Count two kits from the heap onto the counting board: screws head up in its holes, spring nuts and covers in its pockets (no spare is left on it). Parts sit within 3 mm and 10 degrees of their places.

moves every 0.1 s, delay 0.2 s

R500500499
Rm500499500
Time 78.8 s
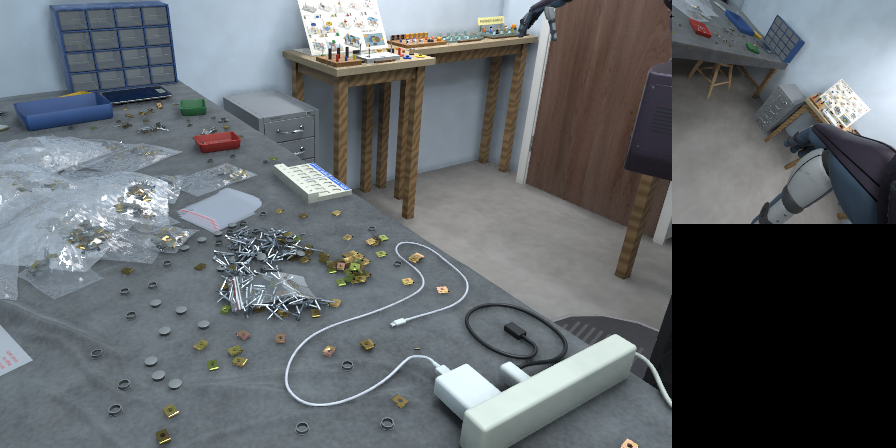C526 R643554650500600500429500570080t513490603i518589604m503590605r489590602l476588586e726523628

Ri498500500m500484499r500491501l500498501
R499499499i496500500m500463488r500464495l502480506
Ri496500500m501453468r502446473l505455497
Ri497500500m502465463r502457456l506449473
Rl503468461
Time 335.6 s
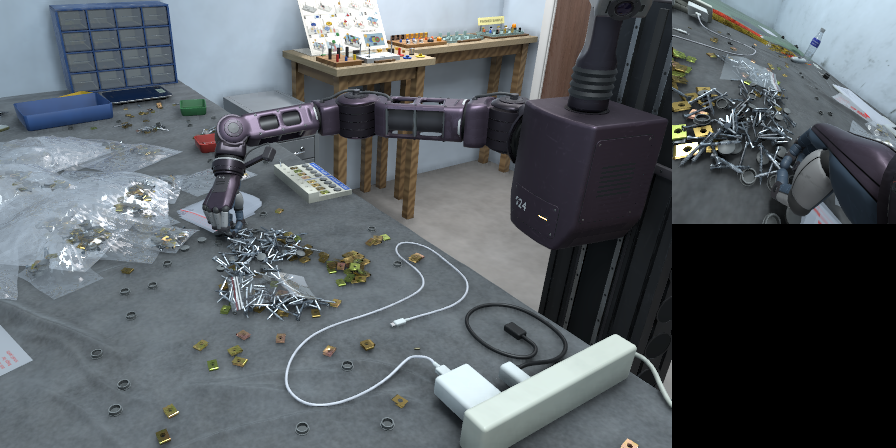C526 R452624490520598493465500406000t514533590i516545592m506536562r492534555l482533550e512577534

Ri501495497
Rm500500497l501500498
Rm500500497r500500498l501500498
Rr500500498
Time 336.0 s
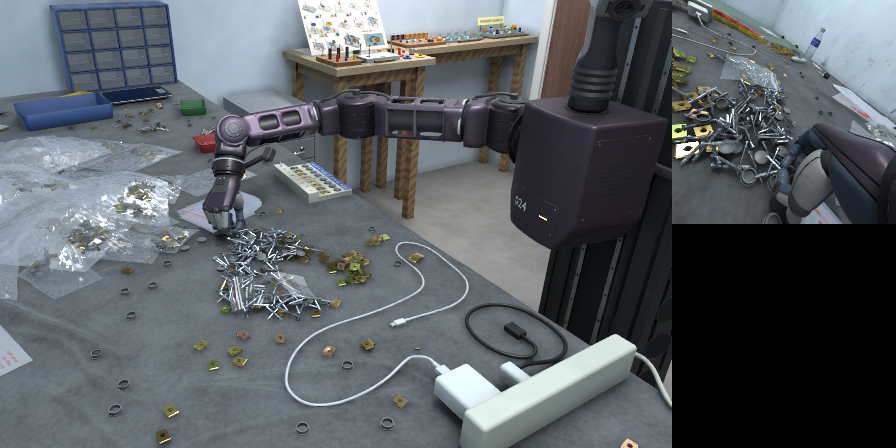C526 R452625490520598493465500406000t515533590i516545591m506536560r492534553l482533548e512577534

Rm500500497r500500498l500500498
hold
Ri501495498m500500497r500500498l500500498
R500497500r500500498
R499494501t501504498i501496498m500501498r500500498l500501498
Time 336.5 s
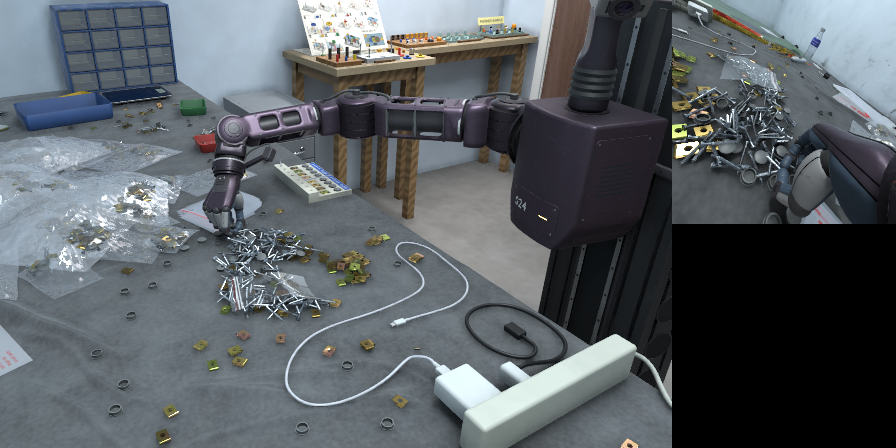C526 R452625490520598493465500406000t515533590i516545591m506536555r492534550l482533545e512577534

R497488501r499501498
R495483501t500502499i500498499
R493478502t500501499i500499499m500500501r499501500l500501501
R493476503m500500502r500501502
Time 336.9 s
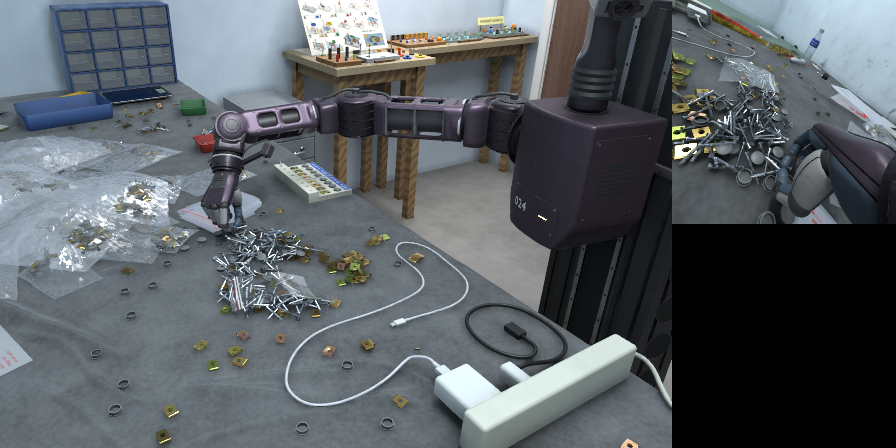C526 R450620491520598493465500406000t515533590i516545591m506537553r491535548l482534543e511576533

R495482502i500498499m500500503r500500502l500500502
Rt500502500r500500502
hold
Rm500500501
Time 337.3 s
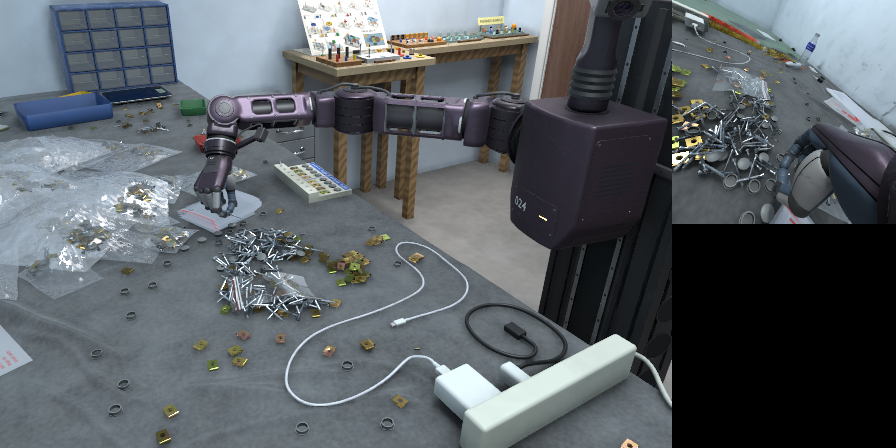C526 R448615492520598493465500406000t515533590i516545591m506537556r491535550l482534545e510573528

hold
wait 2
R502499500
hold
R502499500
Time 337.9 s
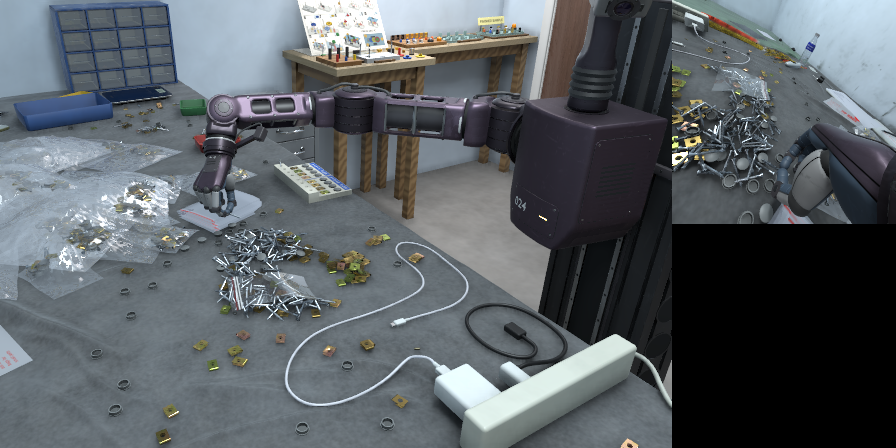C526 R448615492520598493465500406000t515533590i516545591m506537557r491535550l482534546e510573529

hold
hold
R501495500500500503500
R502491500501500505500
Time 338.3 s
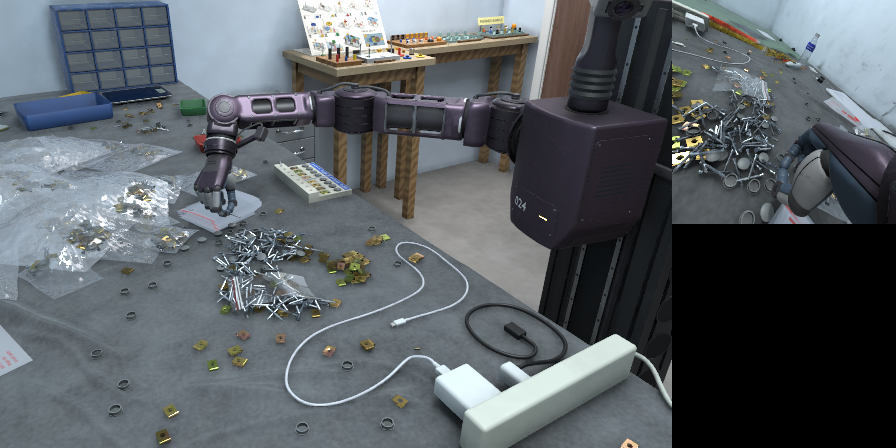C526 R448615492520598493465500406000t515533590i516545591m506537557r491535550l482534546e510573529

R503484503502500510500
R505480507504500514500e512484533
R508477519505499516500
R511479532506499517500
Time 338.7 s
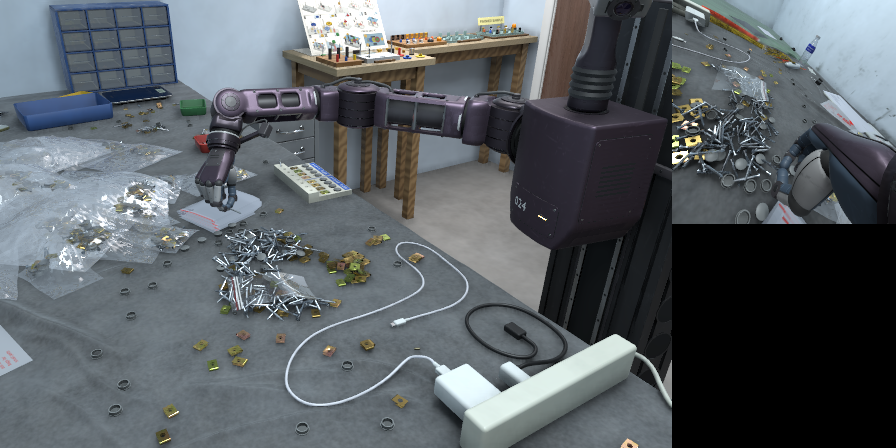C526 R449609494506600497465499406000t515533590i516545591m506537557r491535550l482534546e513570537

R513486545506499517500
R515493552506499517500
R516498555505499517500
R517499556505499517500t501502499
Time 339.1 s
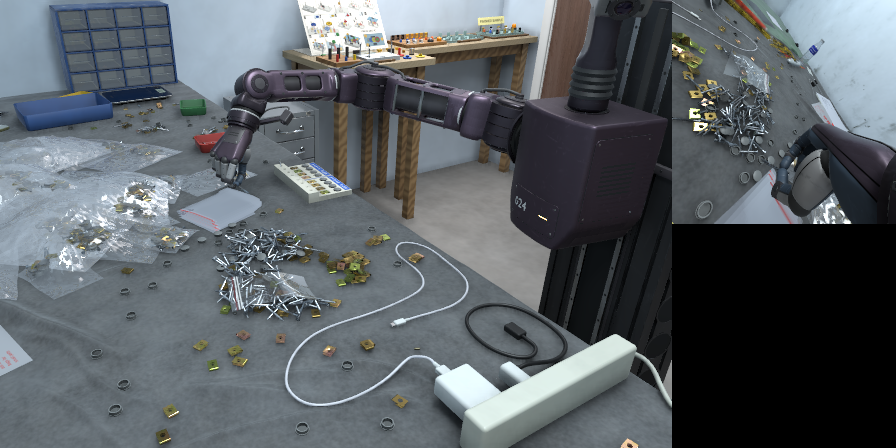C526 R453604511483598505467499406000t515533590i516545591m506537557r491535550l482534546e524567555

R516499556506500517500t501503499i501497499
R516500556506500516500m500500499r500500499
R516500555506499516500t500504498l500500499
R516500555506499516500t500502499
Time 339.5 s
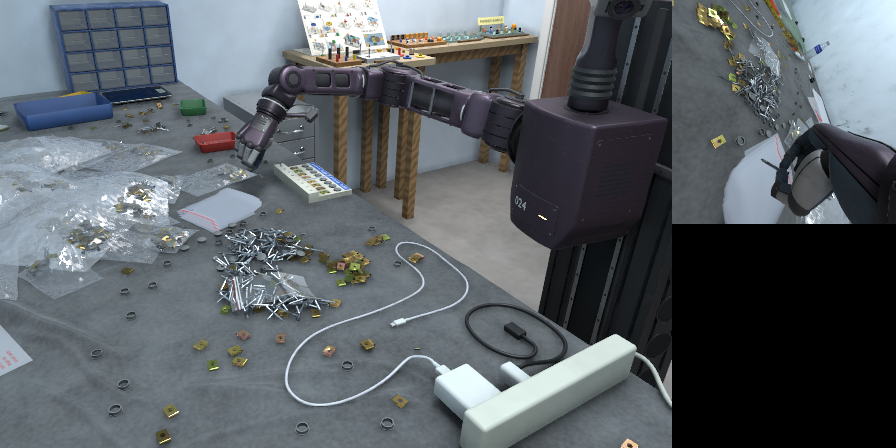C526 R458604533462592512467499406000t515533590i516545592m506537556r491535550l482534546e540571571

R515500555506499517500i500498499l501500500
R515501554505500517500m500500501r500500501
R514505549505500517500
R512508540506500517500l500500501
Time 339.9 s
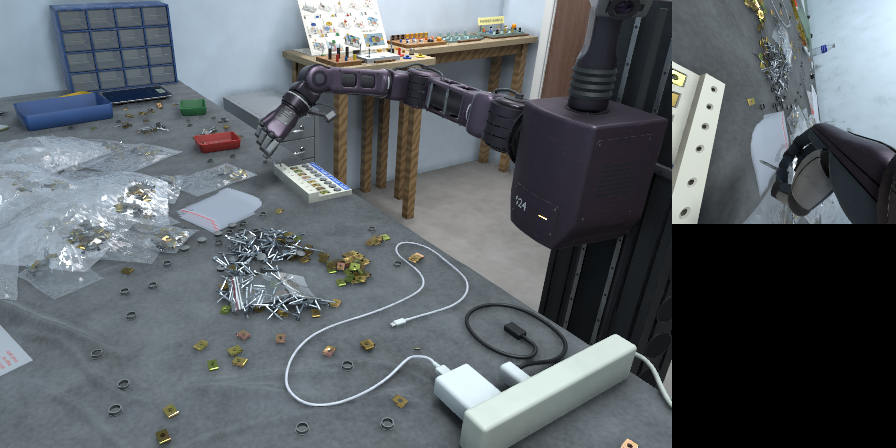C526 R464604554443580518468499405000t515533590i516545592m506537556r492535550l482534545e557574580

R508512527506499517500
R506515517506499517500e525512505
R504515508505499517500
R502512503505500516500
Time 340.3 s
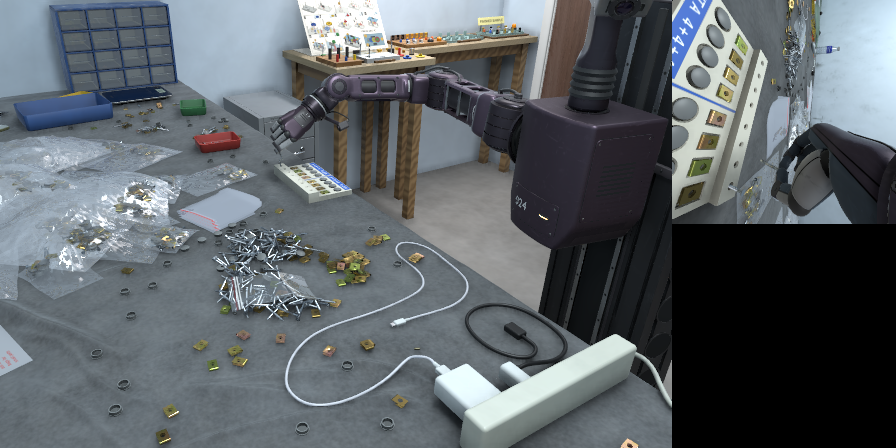C526 R467608564426563524469500405000t515533590i516545592m506537557r492535551l482534546e569577584

R501507500503500511500
hold
hold
hold
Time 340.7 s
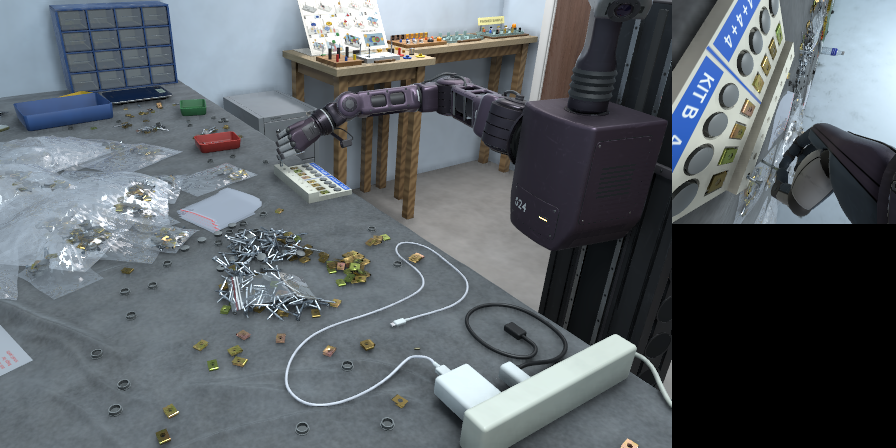C526 R467611565419553526469499405000t515533590i516545592m506537557r492535551l482534546e573580584

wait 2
R499499498
hold
R499500498
R500500498
hold
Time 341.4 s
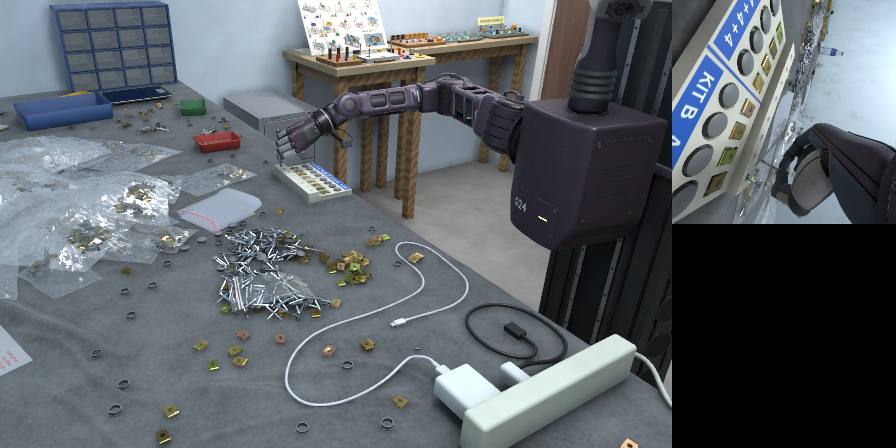C526 R467611565419553526469499405000t515533590i516545592m506537557r492535551l482534546e573579584

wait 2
R501501499
R503503499
R503505499
R503506499
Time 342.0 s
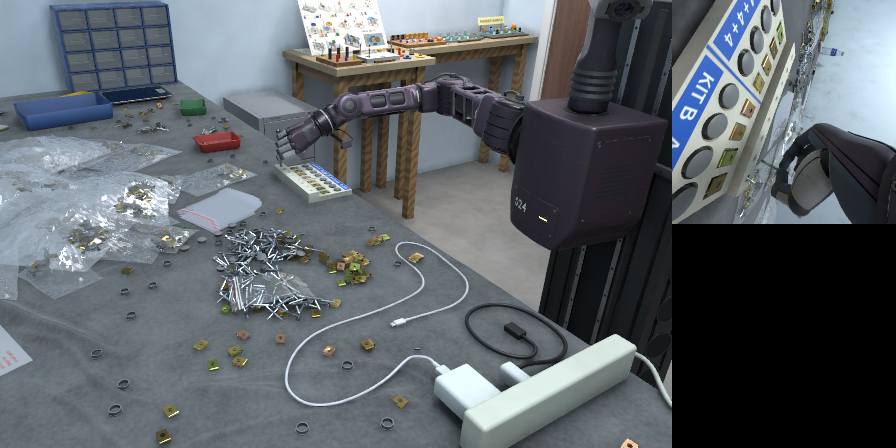C526 R467611564419553526470499405000t515533590i516545592m506537557r492535551l482534546e573580584

R503505499
R504504498
R504503498
R504504498
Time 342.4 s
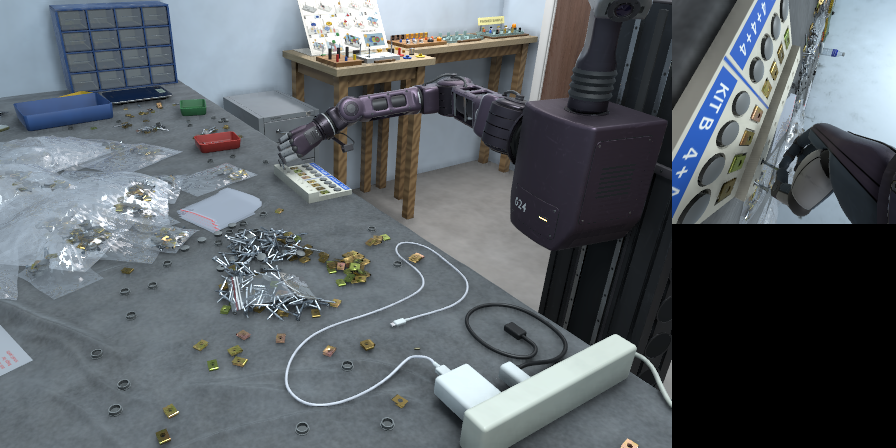C526 R468613564419553526470499405000t515533590i516545592m506537557r492535551l482534546e574580584

R504505498
R503505498
R501505499
R500504499
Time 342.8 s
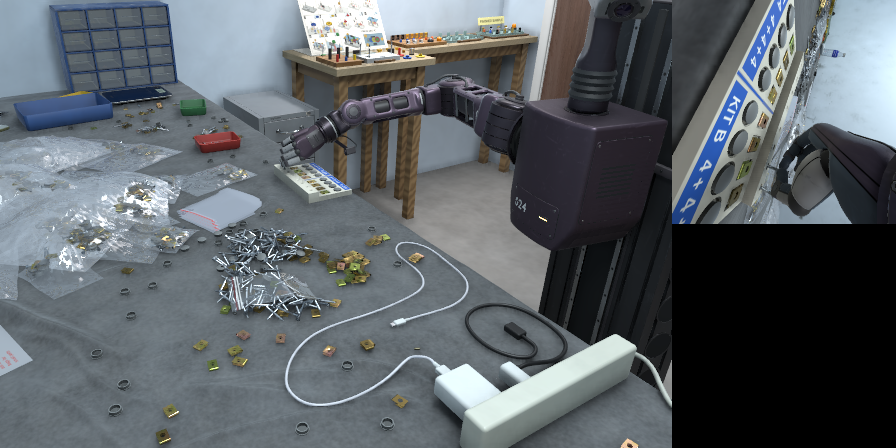C526 R469616564419553526469499405000t515533590i516545592m506537557r492535551l482534546e575580584

hold
hold
hold
Rt500501500
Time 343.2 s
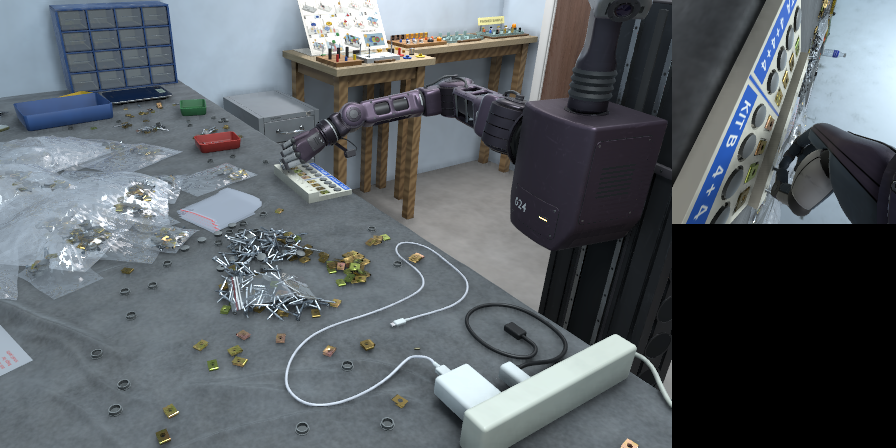C526 R469616564419553526469499405000t515533590i516545592m506537557r492535551l482534546e575580584

Ri500499500
Rt500499500i500501500
Rt500496500i500504500
Rt500495500i500505500
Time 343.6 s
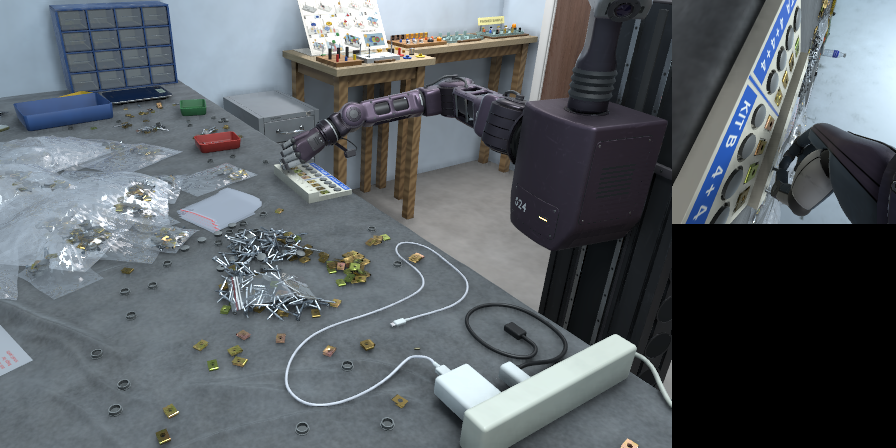C526 R469616564419553526470499405000t515533591i516545592m506537557r492535551l482534546e575580584

Rt500497500i499505500m500500502r500500502l500500501
Rm500499504r500499503l500499502
Rt500499500m499499504l501499502
Rm499500503r500499503l501499502
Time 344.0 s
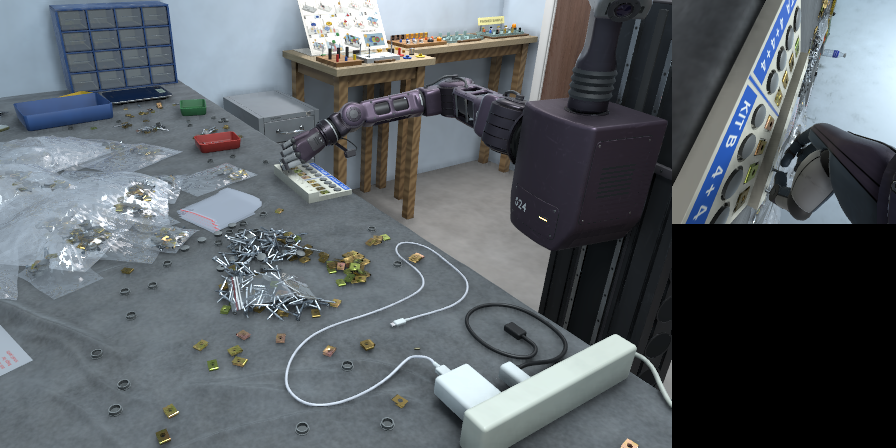C526 R469616564419553526470499405002t515529591i515551592m506537560r492534553l482533547e575580584

Rr500500502
R500497499m500500501l500500502
R500492498501499500500m500500501r500500501
R500486496501499498500
R501479491499495493500
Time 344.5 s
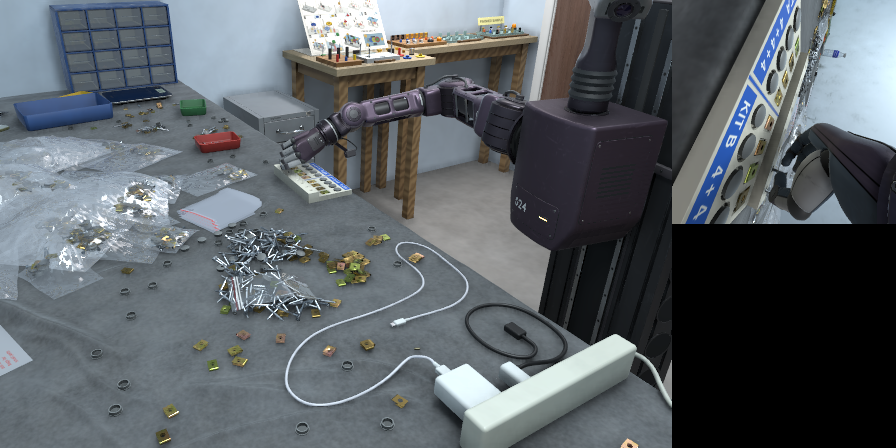C526 R469615564419553525470500405003t515528591i515551592m505536562r492534555l482533550e575580584

R501475484497492488500
R502477472496489485500
R503483461497489484500
R504491454498488483500
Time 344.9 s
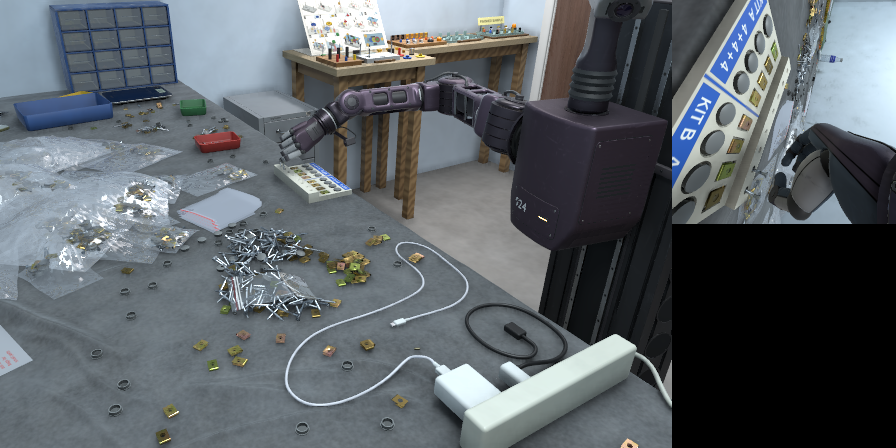C526 R470608558425564517479500402003t515528591i515551592m505536562r492534556l482533550e571578584

R504495451498488482500
R504498451499488482500
R504499450499488483500
R504499450500488483500
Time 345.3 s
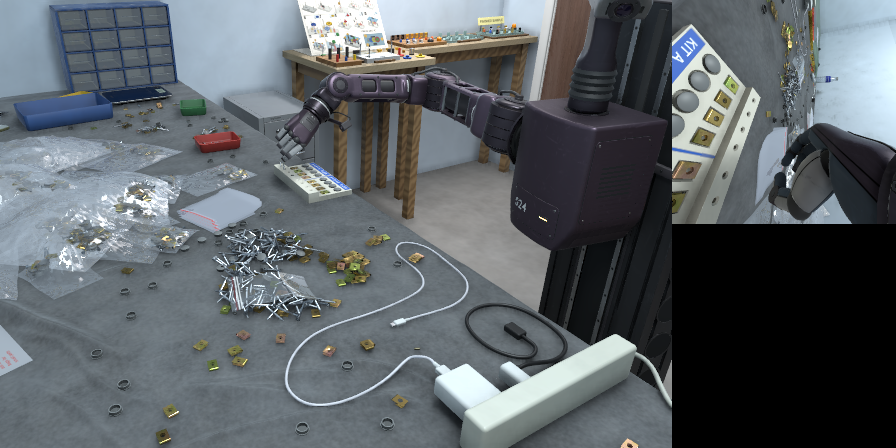C526 R471606541439579504494500400003t515528591i515551592m505536562r492534556l482533550e560575581

R504499450500488483500e462490480
R504499451501488483500e462487477
R505499450502488483500
R504500450503488483500
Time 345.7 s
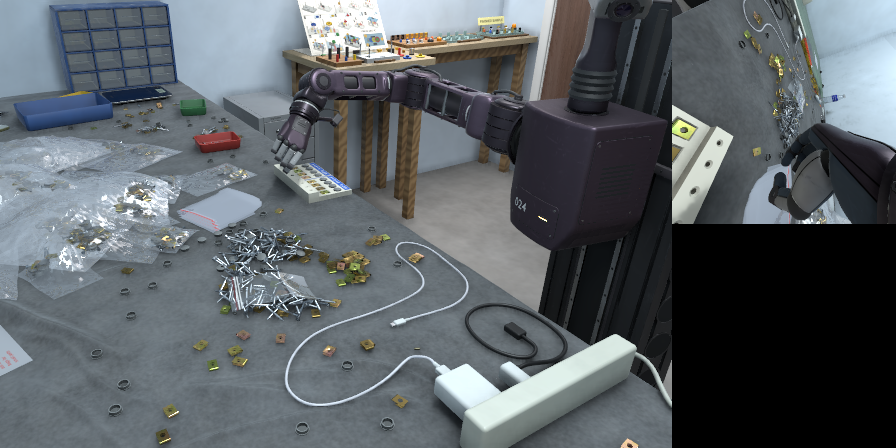C526 R473606524456590497508500400003t515528591i515551592m505536562r492534556l482533550e545572574

R504500450504488483500
R504500451504489483500
R505502451505489483500e463491458
R504507455505488484500e465492455
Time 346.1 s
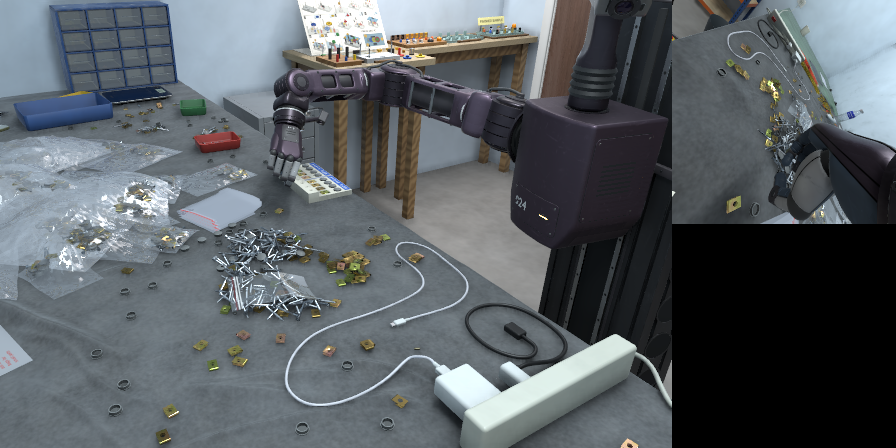C526 R475606505478597495523500403003t515528591i515551592m505536562r492534556l482533550e530568562

R504513462506488485500e470492455
R503519474505490486500e476495460
R502521483505492489500e483496467
R500519492503495494500e490498479
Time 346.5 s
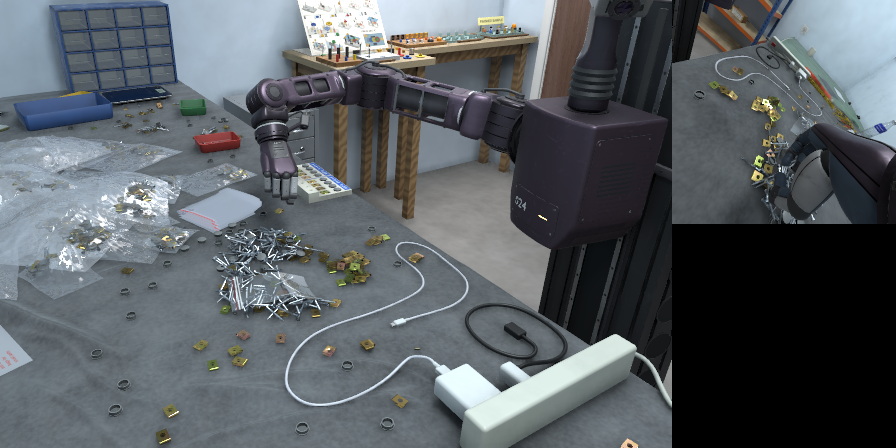C526 R477611488502600501539500408003t515528591i515551592m505536562r492534556l482533550e518565546

R501516496e495500490
Re499499498
hold
R501500500500500500500
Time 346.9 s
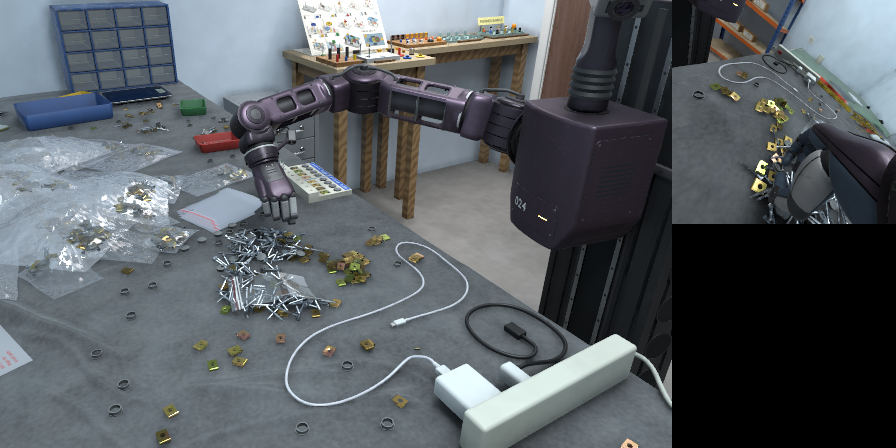C526 R477617486508600504544500410003t515528591i515551592m505536562r492534556l482533550e515565540

hold
hold
R504499501
R509499504
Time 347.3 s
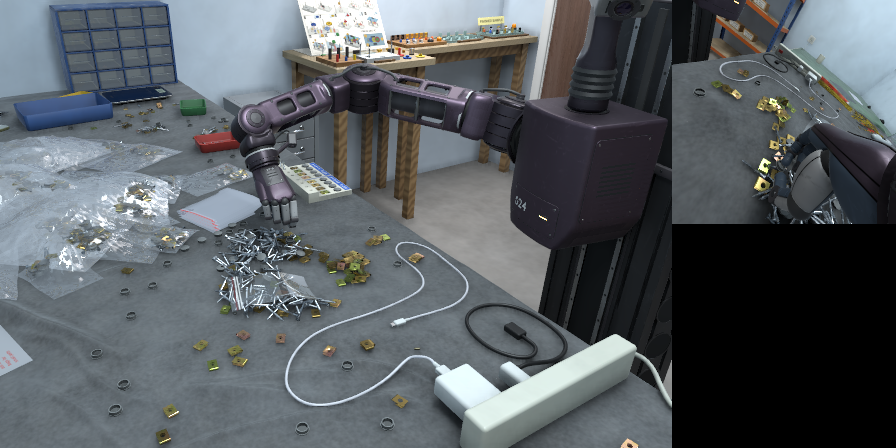C526 R477618487508600504543500410003t515528591i515551592m505536562r492534556l482533550e515565540

R515502507500501501500
R518507508
R516512507
R510515504
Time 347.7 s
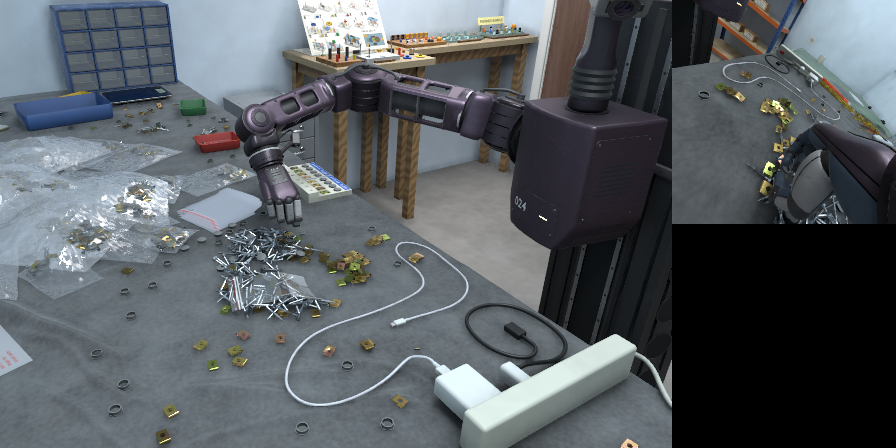C526 R480618488508600503543500410003t515528591i515551592m505536562r492534556l482533550e518565545

R505515502
R503512500
R502509500
R501506499
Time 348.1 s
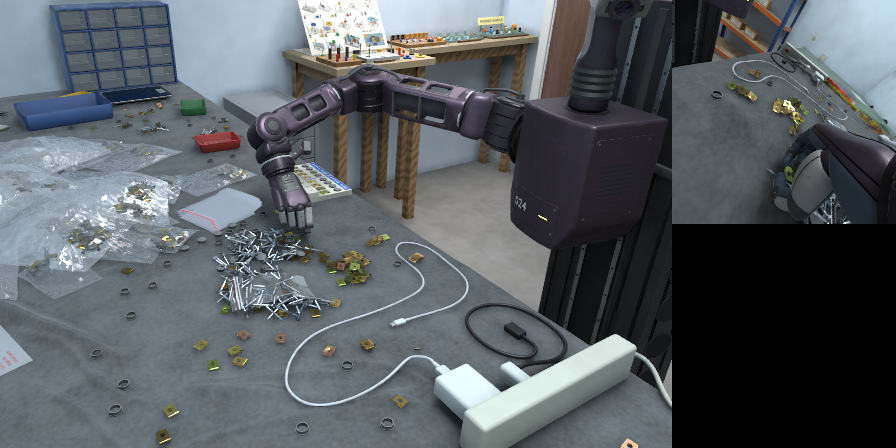C526 R484624490507600503543500410003t515528591i515551592m505536562r492534556l482533550e519567548

R501504500
R501501499
hold
hold
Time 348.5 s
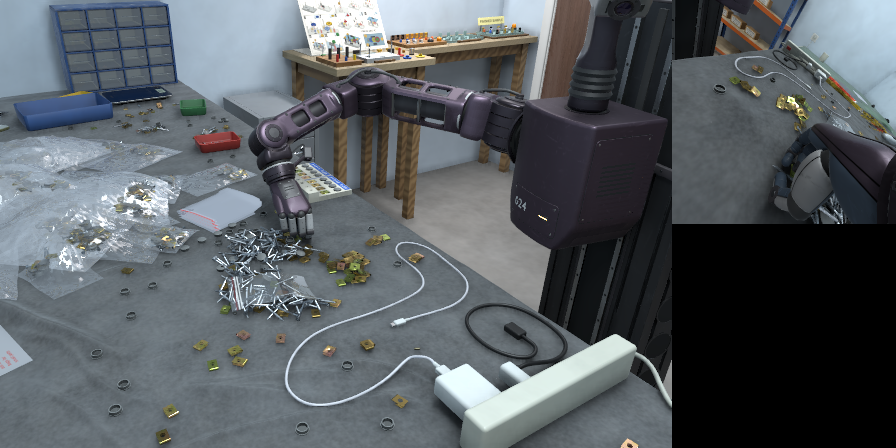C526 R484626490507600503543500410003t515528590i515551591m505536562r492534556l482533550e519568548

Rt500504500i501495500
hold
Rt500504500i500495500
Rt500503500i500496500
Rt500503500i500496500
Rt500498500i500498500
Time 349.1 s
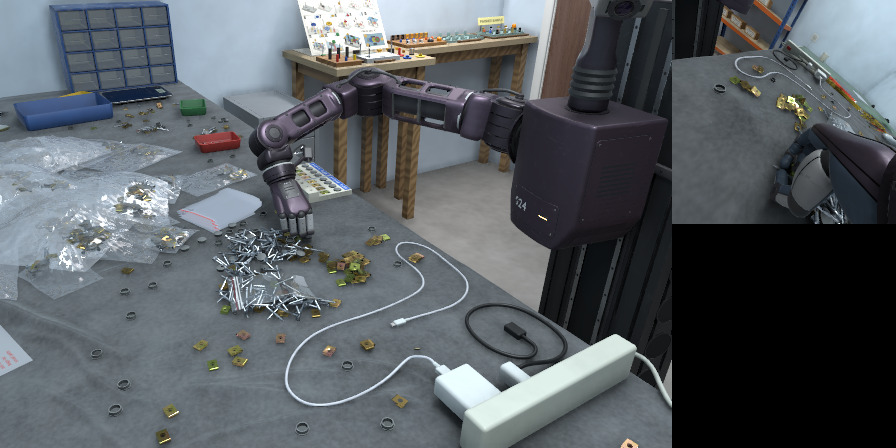C526 R484626490507600503543500410000t515532590i516546591m505537562r492534556l482533550e519568548

R500501500t500501499i500498499r500500499l500500499
Rt501503498i501497498m500500498r500500498l500500498
Rt500503498m500500497r500500497
Rt500504499l501500498
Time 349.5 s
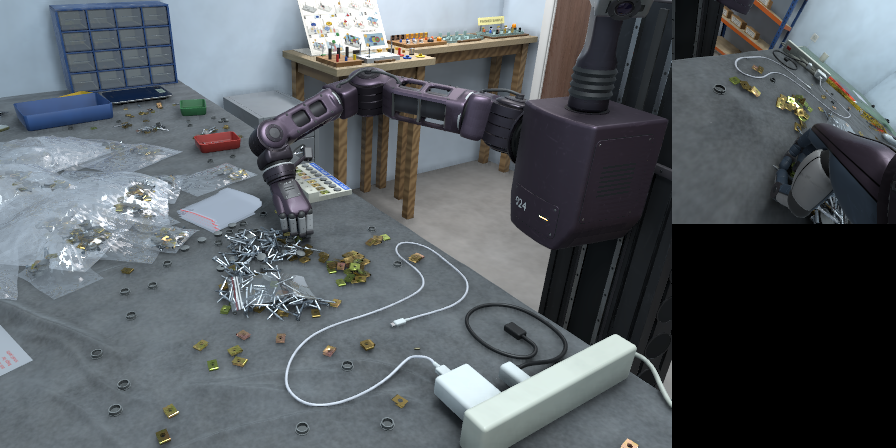C526 R484626490507600503543500410000t515532590i516544591m505536562r492534555l482533549e519568548

Rt500503499i500497499m500500497r500500498l501500498
Rr500500498
Rm500500498r500501498l500501499
Rl500501499
R501497500
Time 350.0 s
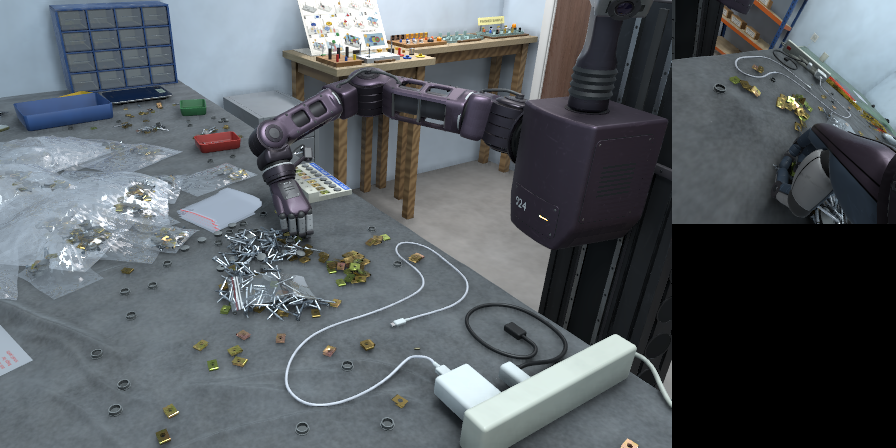C526 R484626490507600503543500410000t515533590i516544591m505537557r492534551l482533547e519568548

R501492500
R503484503501500499500
R507477508501500498500t501505498i501495498m500501499r500501499l500500499e506487507
R515479518502500497500e513488517
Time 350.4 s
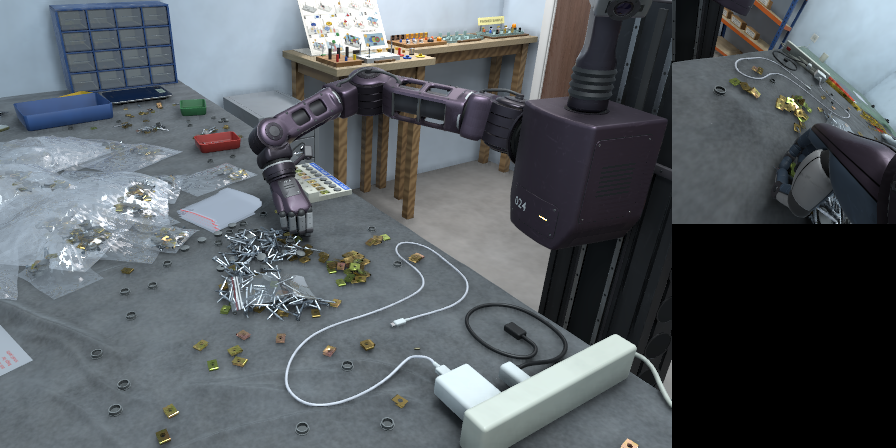C526 R484622491508600504543500410000t515533590i516544591m505537557r492535551l482534546e519567548

R523486530502500497500t501507497i501494497m500500498r500501498l500501498
R526498533502500497500
R522509528501500496500i502493496m500500498r500501498
R514515516501500497500
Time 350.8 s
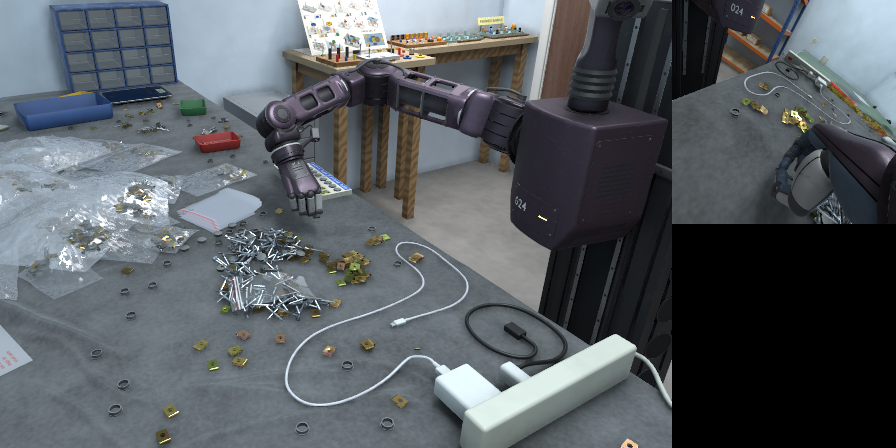C526 R491618500511599506543500410000t515533591i516544592m505537555r492536549l482535544e526565557

R507517509502500497500
R504514504t501506497m500501499r499500499l500500499
R502511501t501506497
R501507499
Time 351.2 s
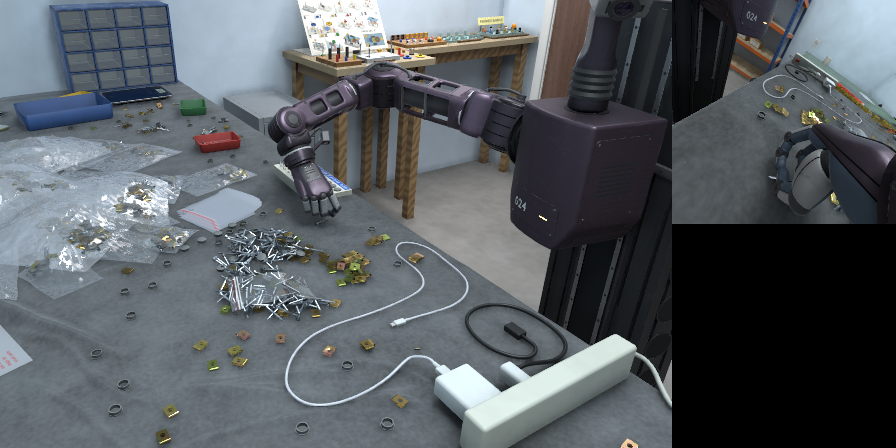C526 R495624505515599507543500410000t514535590i520541591m505538554r492536548l482535543e528568560

Rm500500499
hold
hold
hold
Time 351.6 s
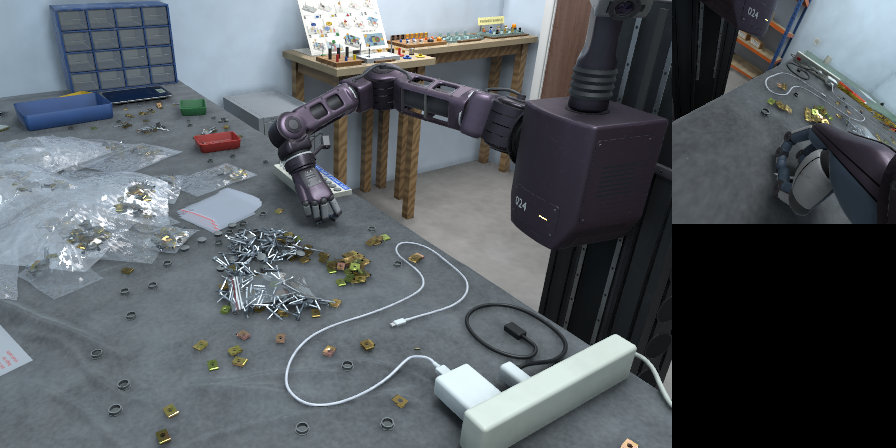C526 R495625505515599507542500409000t514535589i520541591m505538552r491536547l482535543e528568560

R499499499500500499500i497496498
R498495498t501505498
R496489497t501502499i497498499r500500499
R495483496t501501499i499499499m500499502r500500501l501500501
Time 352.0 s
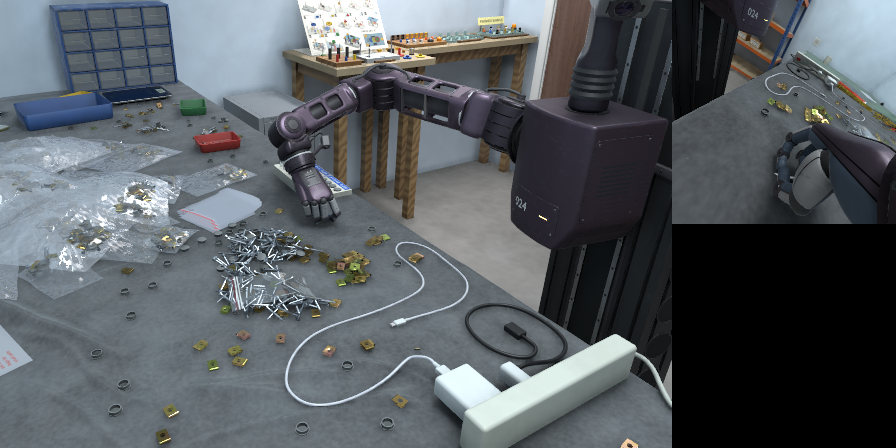C526 R495624505516598507542500409000t513535590i517542591m505538552r491536547l482535543e527568559

R493478496m500499503r500499502l501499502e496490494
R492477495m500499503r500499503e496483492
R495483496m500500502l500499502e497484493
Rm500500502
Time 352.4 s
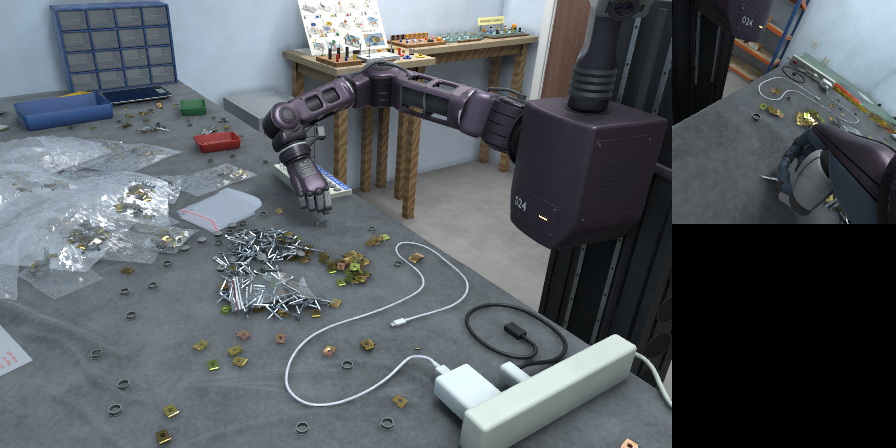C526 R492617503516598507543500409000t513534590i516543591m505537555r491535549l482534544e526565557

Rt501501500r500500501
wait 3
R501500500
Rt501501499
R502500501
Ri501499499
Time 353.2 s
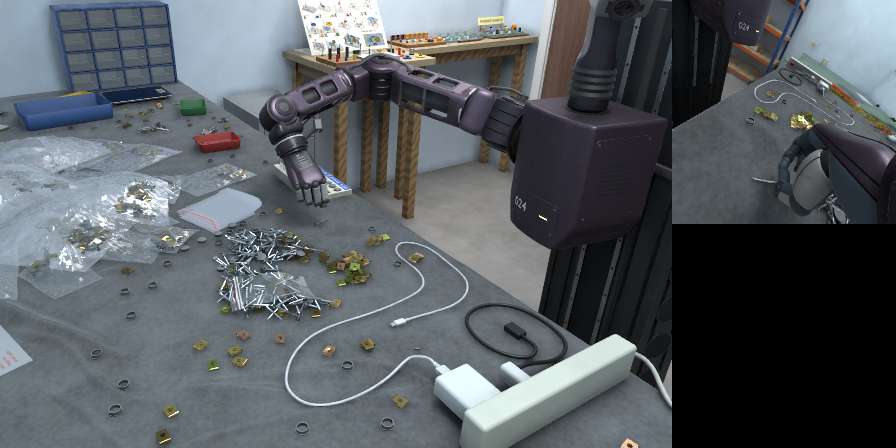C526 R492616503516598507542500409000t513534590i517543591m505537557r491535550l482534546e526562556

hold
hold
R495499494499498502500
R491500490498496505500t501499500i500501500m500500502r500500501l501500501
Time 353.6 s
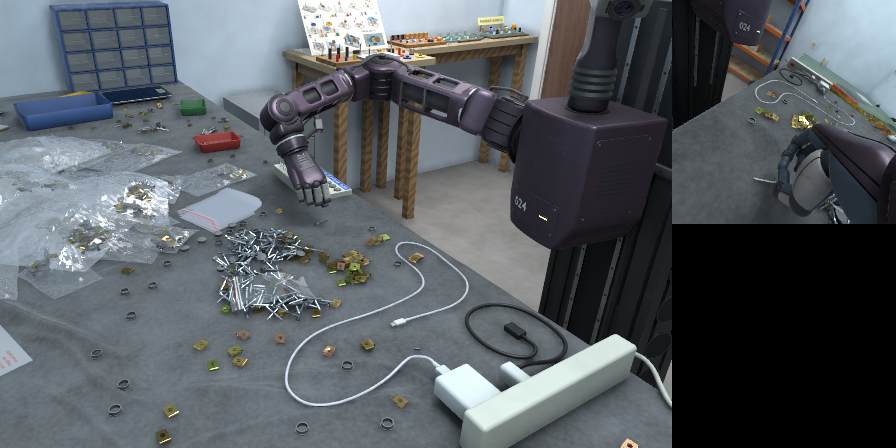C526 R492616503516598507543500410000t514534589i518543591m505537557r491535550l482534546e526562557

R490503489497494506500t501494501i499506501m500500504r500500502
R493506492497495506500t500492501i498510501m500500505l500500501
R497505495498497504500t500493501r500500502l500500501
Rl500500501
